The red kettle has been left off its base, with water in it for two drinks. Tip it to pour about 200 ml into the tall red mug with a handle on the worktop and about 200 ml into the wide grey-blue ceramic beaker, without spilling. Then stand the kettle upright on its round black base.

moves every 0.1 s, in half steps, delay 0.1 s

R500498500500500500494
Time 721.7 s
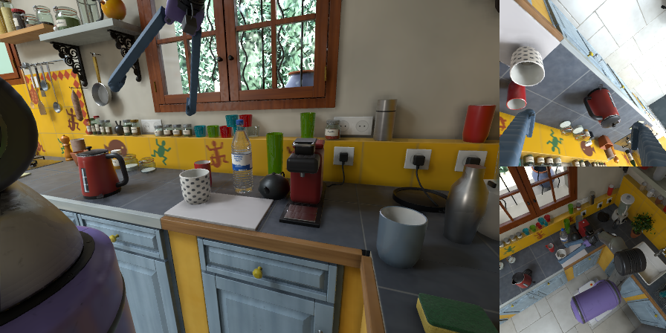C516 R426500438445563555416462460190e430362318

R499502504500498498500
R496510509502496492491
R491522518503492486500
R487530526505488481494
R489540534504486474500
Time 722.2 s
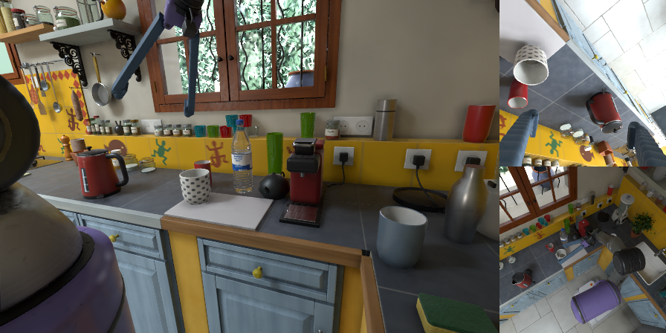C516 R424505442448567553416471454172e431362321

R488548540505484470495
R487552544508482469500
R489554545508482469493
R491554543508482469500
R489554543508482469495
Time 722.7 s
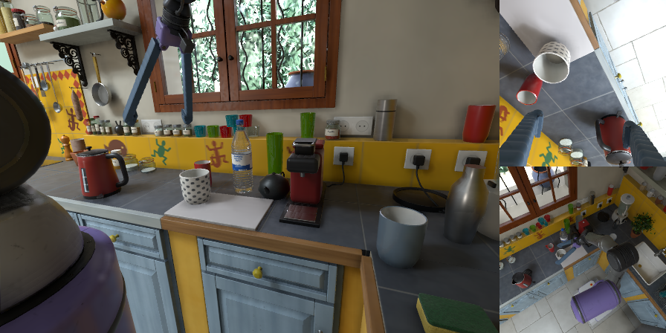C516 R421520454460579548421497439160e431363330

R492554541508482469500
R494554542508480469500
R492552539508480469500
R490550539506480468500
R489548536506480468500
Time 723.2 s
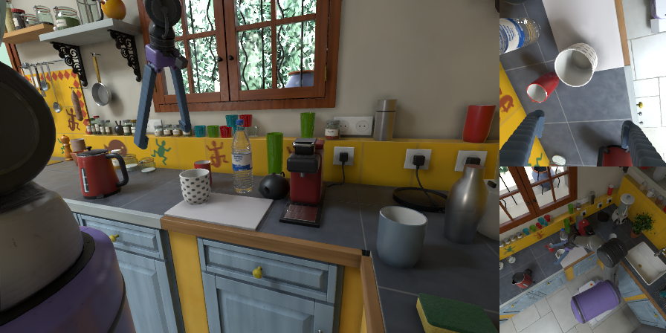C516 R419536465476586545437522425155e429366344

R487548534508480469500
R486548532508480469500
R485546529507480471500
R481544526505480470500
R480540524505478470500
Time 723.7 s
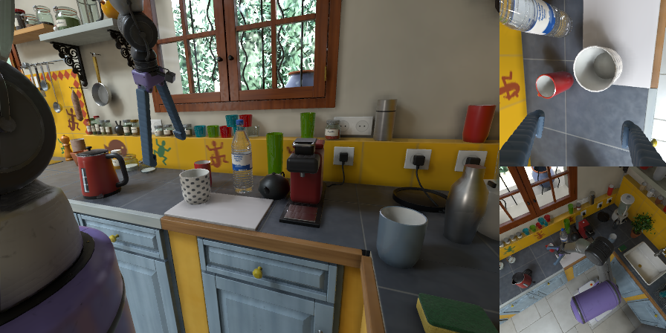C516 R415551474493588547463541417155e422370359

R474536520507478471500
R471534518505478472500
R468530513505476472500
R465530508505476472500
R462528503505476472500
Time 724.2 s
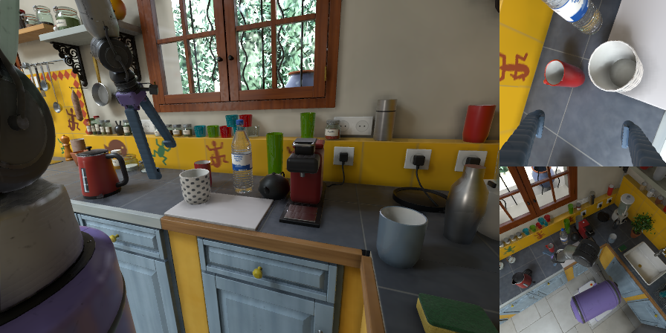C516 R408562478507586550495551414155e410376371

R459526498505476472500
R459524492507476473500
R457522489506474475500
R454518485504474474500
R453516482504474474500
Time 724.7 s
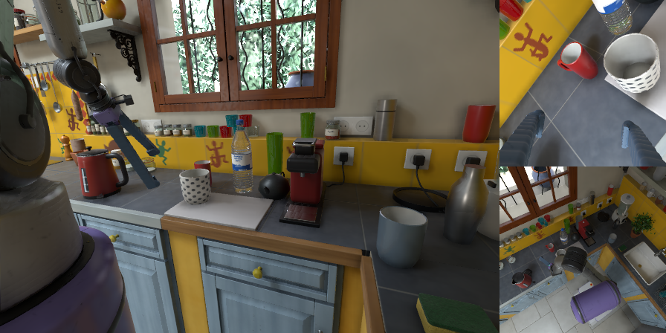C516 R397569476516581557529551419155e394382378

R451512480506472475500
R452510478506472477500
R450504477506472477500
R449502475506474477500
R447498474508472477500
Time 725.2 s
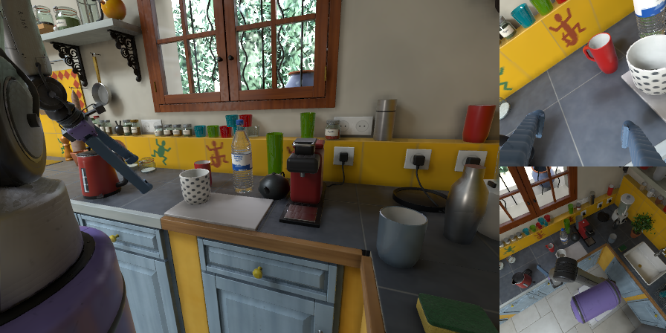C516 R383571470519573566560545433155e377388379

R447496474506472477500
R444492478508472477500
R442490477508472477500
R439488479508470477500
R436484482507470479500
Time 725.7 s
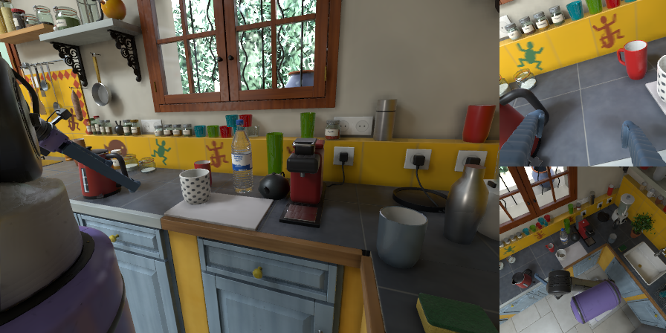C516 R368569464515564575584532456155e360393375

R433480488507472479500
R425478496510472478500
R416474506510472478500
R409468519510472478500
R407464533509472480500
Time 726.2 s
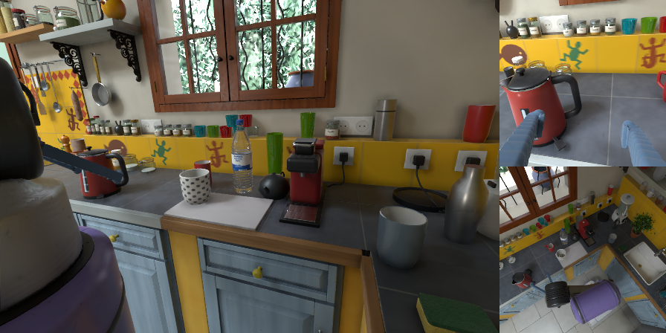C516 R346563465508555583597514482155e349396368

R407464545509476482500
R415466551506480485500
R431470553505484489500
R453478550506488493500
R471490542
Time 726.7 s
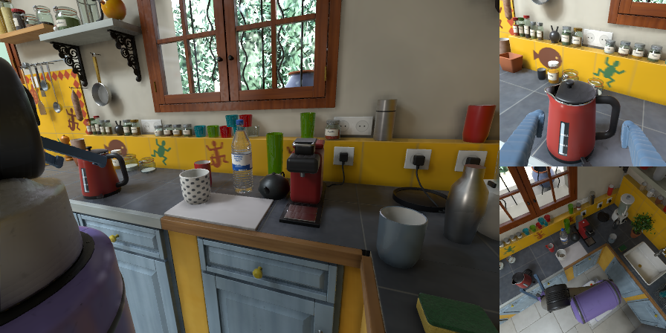C516 R326556478502551586600500498155e347397368

R486496525502496500500
R498496510
hold
hold
hold
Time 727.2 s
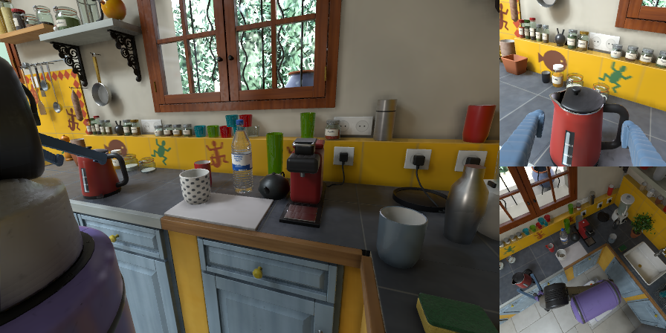C516 R324556482500550587600500500155e348398370

hold
R499496498
hold
R500494498
hold
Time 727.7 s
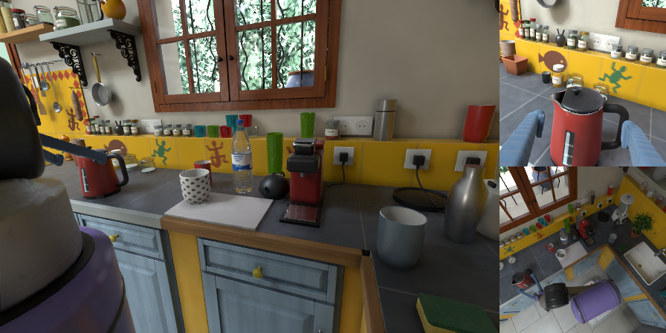C516 R324555481500550587600500500155e348398370

hold
hold
R498506510
R497512520
R494520532500498500500
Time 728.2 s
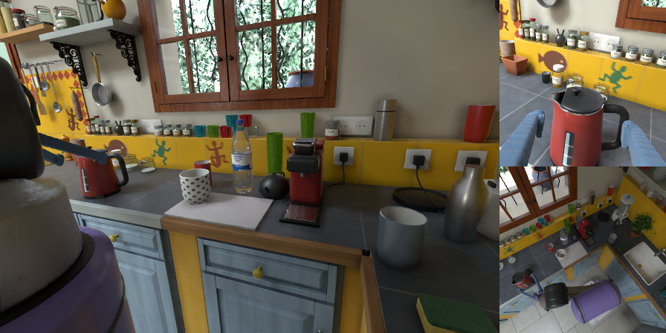C516 R324557484500550587600500499155e347399372

R495522538
R496526542
R496528549
R498530549
R500526549
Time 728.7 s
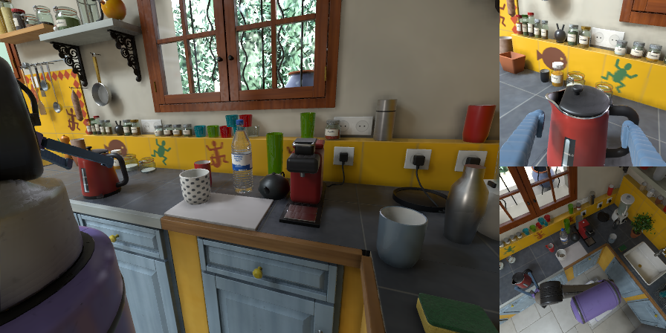C516 R323565496500550586600500500155e346407382

R499522545
R499518537
R499512529
R499510522
R501504513
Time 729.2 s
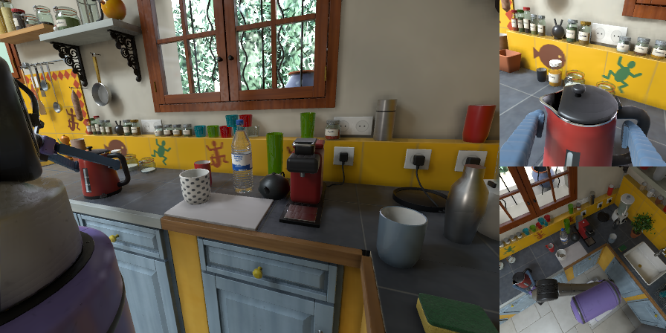C516 R322570505500550587600500500155e346414389

R501500502
R502496499500498500500
hold
hold
R500498498500498500460
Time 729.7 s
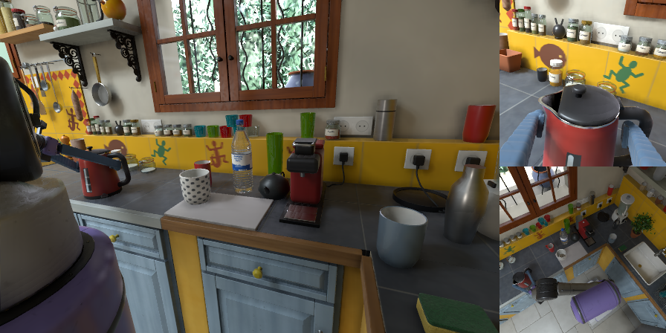C516 R322570506500550587600500500154e346414390

R500498498500500500460
R502498499500500500460
R500496500500500500460
R502496499500500500490
R502496499500500500490
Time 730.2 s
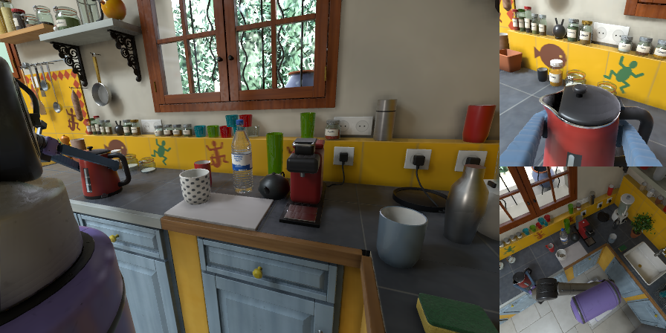C516 R322571506500550587600500501131e346414390

R500496498500500500490
hold
hold
hold
hold
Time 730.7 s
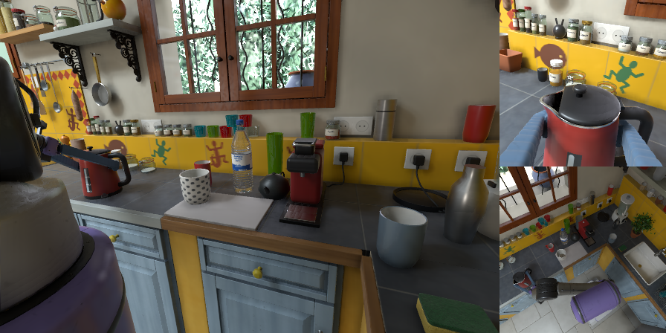C516 R323571506499550587600500501131e346414390

R500490500
R500480500
R500468500
R500454498
R499446496
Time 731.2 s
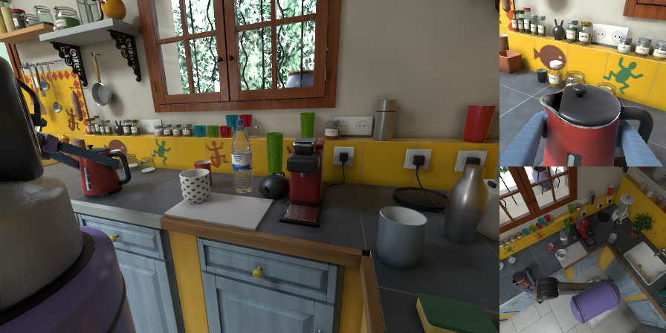C516 R323567506499551586600500501131e348410388

R499436496
R499440496
R499446496
R500460498
R500468498
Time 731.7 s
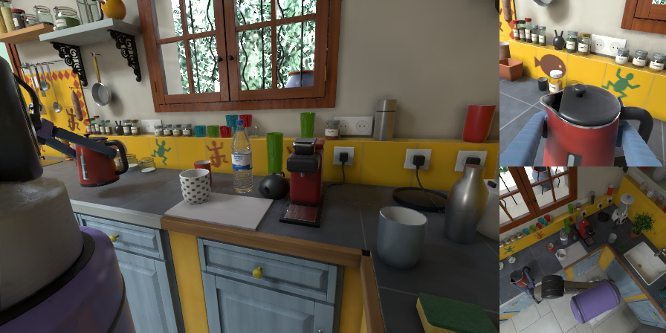C516 R322555506499551586600500501131e354402382

hold
R499486496
hold
R501490496
hold
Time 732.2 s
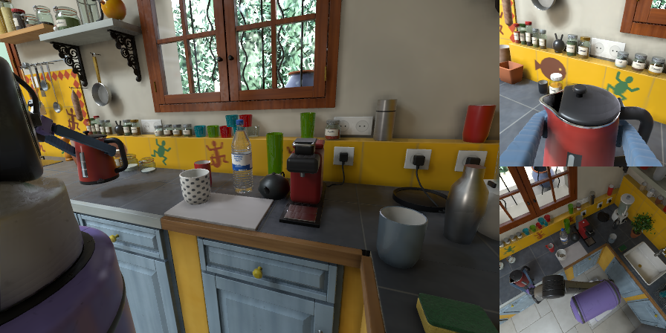C516 R322553506499550587600500501131e354401381

hold
R501490496500500498500
R501488496
hold
hold
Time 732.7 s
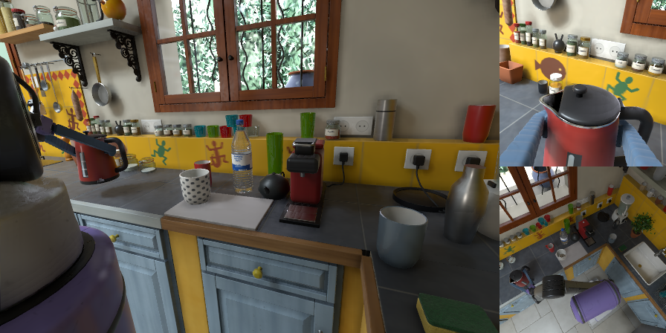C516 R322553506499550587600500501131e354401381

hold
R507480496501500496500
R517470498502504492500
R532460497504508491500
R542458498507510487500
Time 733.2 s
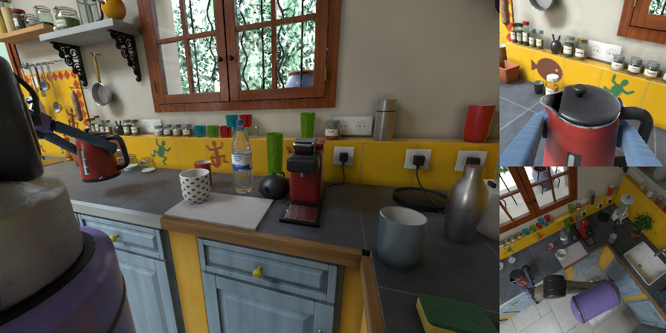C516 R326549506505549587600495497131e355399379

R561460494506514483500
R579460491505518479500
R588458485503520478500
R597460481503522478500
R604466478501522480500
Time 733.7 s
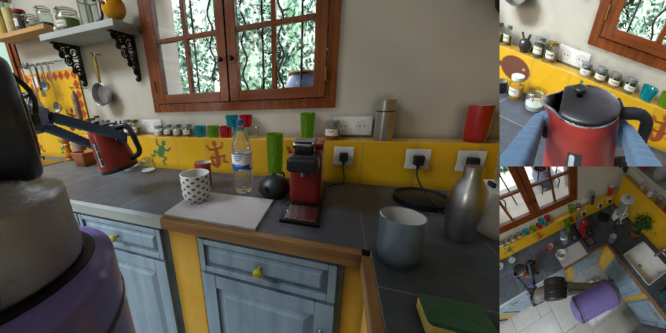C516 R348540503530544585595476479131e354398376

R602468478498522481500
R607468477498522483500
R605468476498522483500
R602468478498520483500
R604470478494522482500
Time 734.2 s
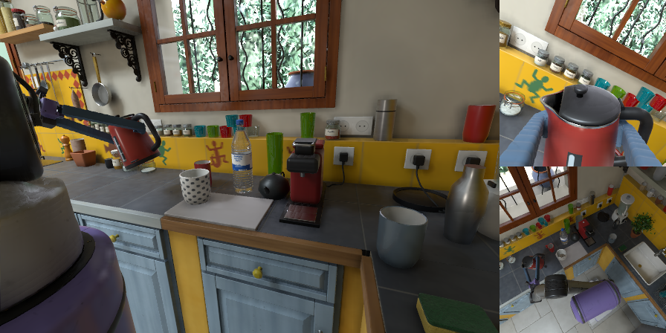C516 R376534498553539575584461462131e357397378

R606468481494520484500
R604468480496520484500
R607468477494520482500
R602468478491520479500
R602468478491522479500
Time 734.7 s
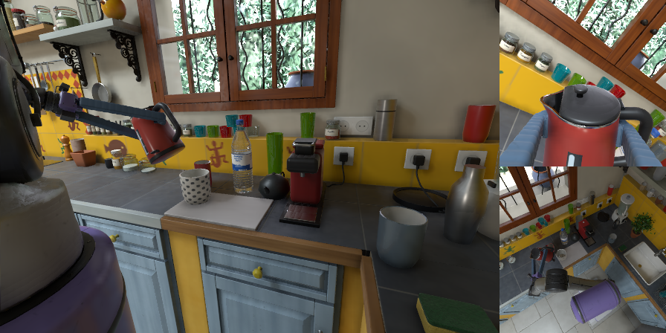C516 R405527493572535560568446450131e364397383

R605468474491522479500
R603472474489522479500
R604476472486524480500
R603482474486528482500
R603490474488530483500
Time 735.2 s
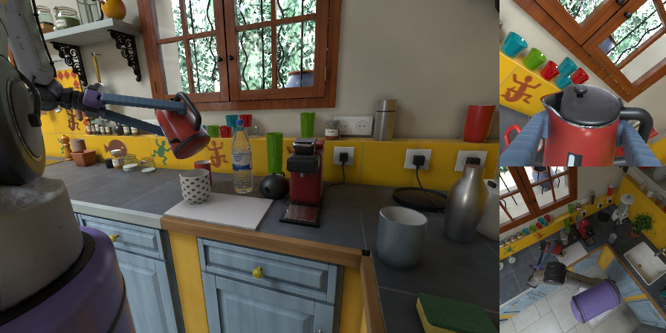C516 R433522486589529536545431443131e371402394

R599500475487530485500
R593508475487528486500
R577514480487526486500
R561520486487522486500
R541520494484514488500
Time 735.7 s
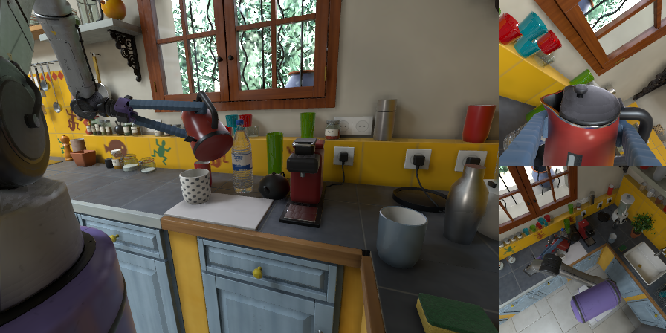C516 R456527481598521506521421442131e378417413

R523516498482508489500
R509506498484500490500
R500502500485498492500
R498496500
hold
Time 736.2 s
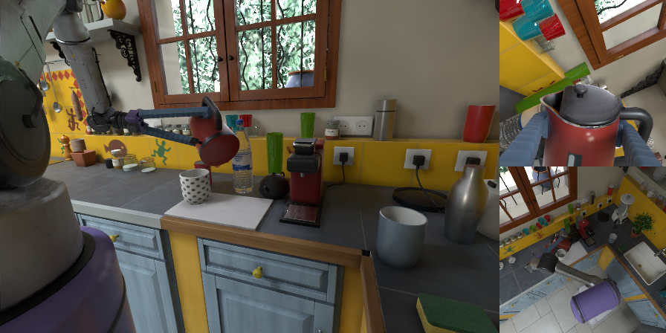C516 R459531481599515501514414450131e378426420

hold
hold
hold
hold
R497492495
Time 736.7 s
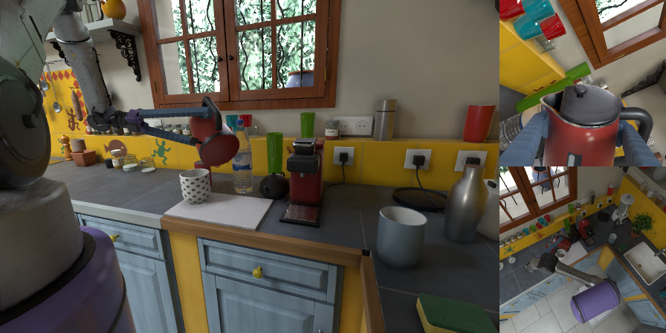C516 R459531481599516501514415450131e378426420

hold
hold
hold
R496506499492502498500
R494522501488502497500
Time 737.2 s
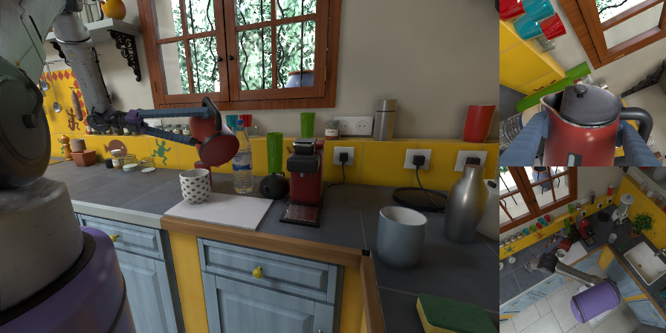C516 R459532481599516500514414451131e378427420

R493526504482502491500
R493518502477502486500
R493512502475500486500
R493512502476498488500
R494510501478498488500
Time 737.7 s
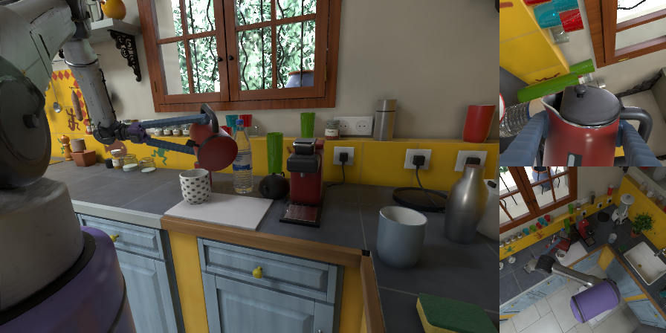C516 R457540483600507495505406466131e375443429

R495508505480500491500
R497506503482500491500
R498502501485500492500
R496496499487498493500
R496496499489498495500
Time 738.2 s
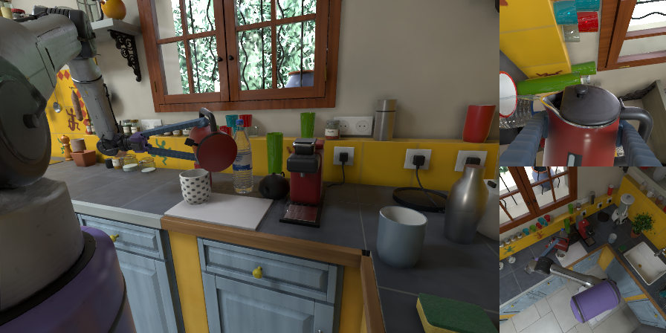C516 R456543484600500494499402478131e373453432

R500496500491498496500
R498494500
R498494500493500496500
R498494500493500496500
R498494500491500496500
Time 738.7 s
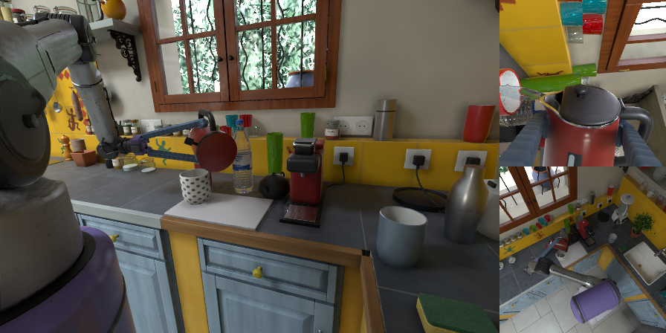C516 R455544485600498495497402482131e373455433

R498494500491500496500
R499494498491500496500
R500494498493500496500
R499492498493500496500
R498492500493500496500
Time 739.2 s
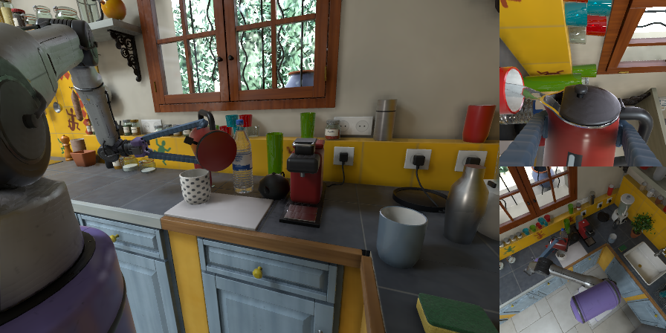C516 R455544486600496494495401486131e372458434

R498494500491500496500
R498492500
R498492500493500496500
R499492498493500496500
hold
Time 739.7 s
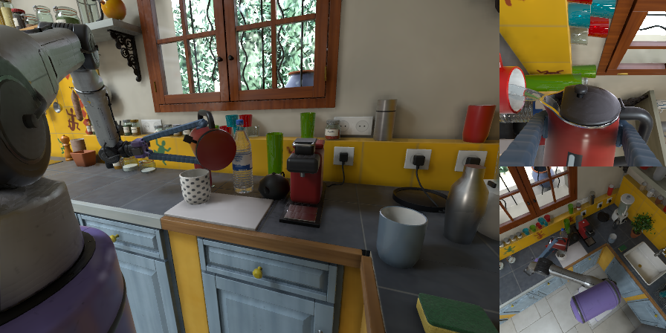C516 R455544486600494494494401489131e372460435

R501492496
R502486490505500503500
R506482485516500510500
R507472479521502514500
R507464479525502514500
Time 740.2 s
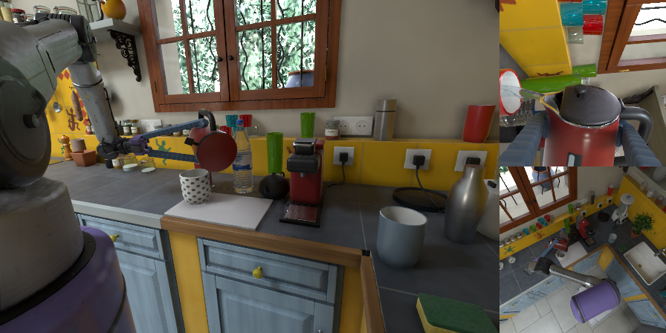C516 R456542484600502495501403476131e373450431

R507460481527502515500
R507456479525502514500
R502452482525504514500
R497448489525504514500
R486440499528504513500
